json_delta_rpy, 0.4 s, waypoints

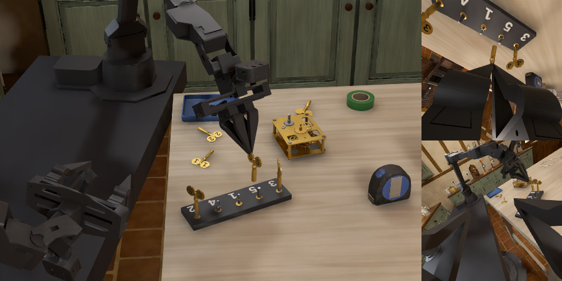R 238 -220 191, 17 98 -12, 97 -19 -17, 66. L 427 0 113, 39 -47 -80, 70 71 -7, 1. Camera 570 -1037 804, -17 82 -54, 98 17 -4

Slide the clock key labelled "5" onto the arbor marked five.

{"right": {"position": {"x": 0.0, "y": 0.0, "z": 0.2}, "rotation": {"roll": 0.1, "pitch": 0.0, "yaw": 0.0}}, "left": {"position": {"x": 4.5, "y": 3.7, "z": -14.0}, "rotation": {"roll": -1.7, "pitch": -0.8, "yaw": 3.4}, "grip": 0.00}}
